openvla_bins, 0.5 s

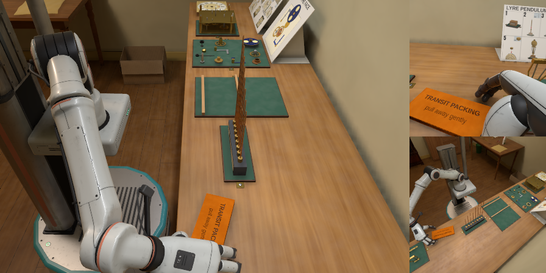R -3 283 765, 12 32 94, 96 20 -19, 112, tips 21 0 176, 34 133 178, 9 133 178, -14 57 93, -31 56 84. Base. Camera 743, 1 -74 -67

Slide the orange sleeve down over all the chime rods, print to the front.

128 130 129 128 128 126 209 128 128 128 128 128 128 128 128 128 128 128 128 128 128 128 128 128 128
